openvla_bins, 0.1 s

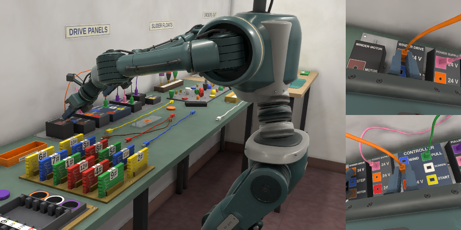R -267 -93 1599, -66 58 48, 43 -23 87, 11. L -394 1 1468, -67 57 48, 43 -23 87, 11. Base. Camera 1282, 4 -96 -28

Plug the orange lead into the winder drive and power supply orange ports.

128 128 128 128 128 128 0 128 128 128 128 128 128 0 128 128 128
